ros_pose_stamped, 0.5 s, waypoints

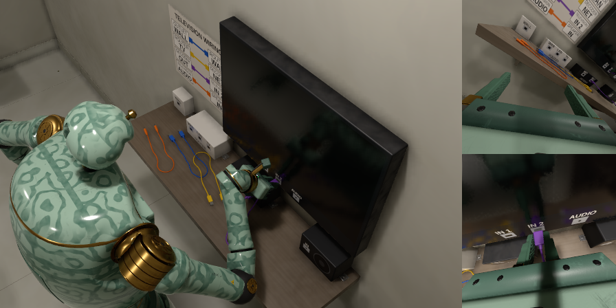R 554 -105 981, 76 1 -65, 1 -100 0, 19. L 214 418 798, 99 -10 -7, -6 -92 38, 110. Base. Camera -87 -771 2169, 39 53 -75, 80 -60 -1
right_pose: {position: {x: 0.5535, y: -0.1045, z: 0.9809}, orientation: {x: -0.908, y: -0.003, z: -0.420, w: 0.002}}
right_gripper: {position: 0.0188}
left_pose: {position: {x: 0.2142, y: 0.4182, z: 0.7982}, orientation: {x: 0.723, y: 0.107, z: 0.662, w: 0.166}}
left_gripper: {position: 0.1100}
base: {forward: 0.0000, left: 0.0000, turn_left: 0.000}

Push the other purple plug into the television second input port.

right_pose: {position: {x: 0.5642, y: -0.1051, z: 0.9816}, orientation: {x: -0.905, y: -0.002, z: -0.425, w: 0.001}}
right_gripper: {position: 0.0000}
left_pose: {position: {x: 0.2150, y: 0.4182, z: 0.7979}, orientation: {x: 0.724, y: 0.107, z: 0.661, w: 0.166}}
base: {forward: 0.0002, left: 0.0000, turn_left: 0.000}
